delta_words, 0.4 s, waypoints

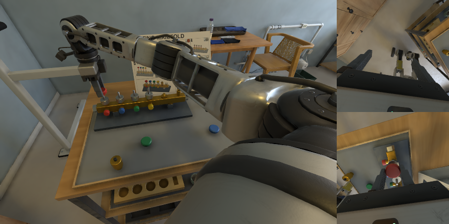R -259 316 457, 0 100 0, -20 0 98, 38. L -425 197 -60, 0 100 0, 69 0 73, 110. Base. Head -47 43. Camera 1270, 0 69 73, 100 0 0

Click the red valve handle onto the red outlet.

R down 10 close 9 B500500500
